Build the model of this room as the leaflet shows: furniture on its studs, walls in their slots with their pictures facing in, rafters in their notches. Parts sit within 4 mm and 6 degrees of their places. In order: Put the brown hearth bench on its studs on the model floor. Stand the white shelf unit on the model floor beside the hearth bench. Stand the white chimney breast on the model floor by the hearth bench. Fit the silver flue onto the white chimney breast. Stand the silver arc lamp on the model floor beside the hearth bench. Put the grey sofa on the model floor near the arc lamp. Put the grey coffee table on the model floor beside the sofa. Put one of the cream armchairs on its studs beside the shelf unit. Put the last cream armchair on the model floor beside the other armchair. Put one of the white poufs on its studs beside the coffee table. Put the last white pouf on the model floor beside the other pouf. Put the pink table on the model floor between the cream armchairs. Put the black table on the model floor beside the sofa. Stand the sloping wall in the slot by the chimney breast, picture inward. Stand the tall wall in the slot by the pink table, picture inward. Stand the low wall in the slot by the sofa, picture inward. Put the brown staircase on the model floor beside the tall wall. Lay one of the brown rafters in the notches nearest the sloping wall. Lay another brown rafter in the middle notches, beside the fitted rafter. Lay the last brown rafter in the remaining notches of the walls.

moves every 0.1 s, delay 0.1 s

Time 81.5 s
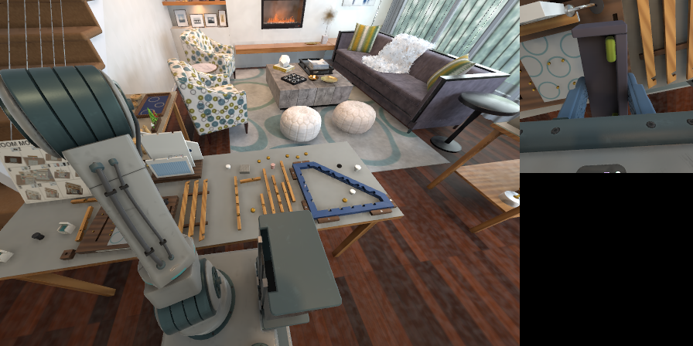C548 R384649341500600500600500504043e440531307 E403549

R484555497500493501500
R492552499501497501500
R497540500501499501500
R500526500
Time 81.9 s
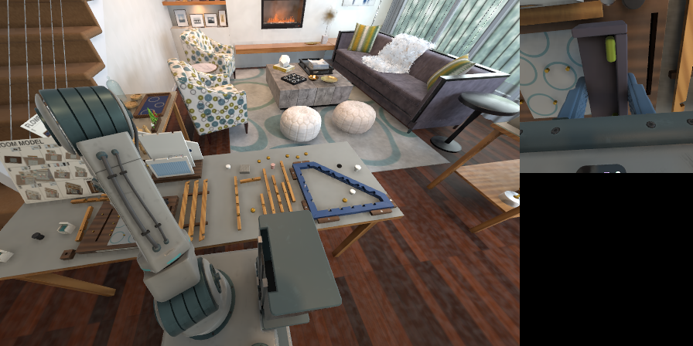C548 R379671339499600500599501511043e428541318 E403549

R502512500500500500500
hold
hold
hold
R500500500
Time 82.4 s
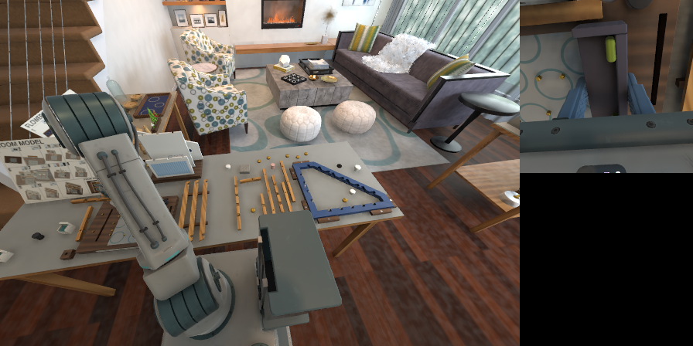C548 R379674340499600500599501511043e427543319 E403549

R500502500
R500504500
R500505500
R500504500
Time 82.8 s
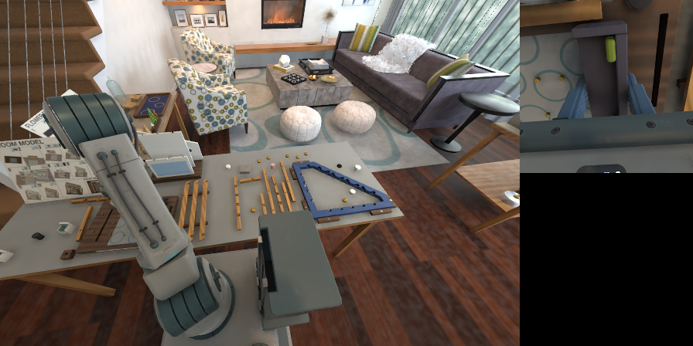C548 R379675340499600500599501511043e426544320 E403549

R500504500
R500505500
R500506501
R500506501
